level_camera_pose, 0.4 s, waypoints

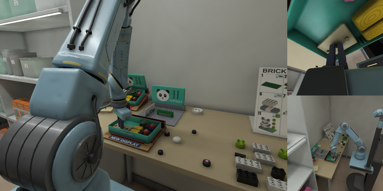R -109 322 614, 1 100 0, 52 0 -85, 6. Base. Camera 367, -1 30 95, 100 3 0
R473581403501600500552500415006 B500500500

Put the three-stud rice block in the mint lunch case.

R473581404501600501552500415017
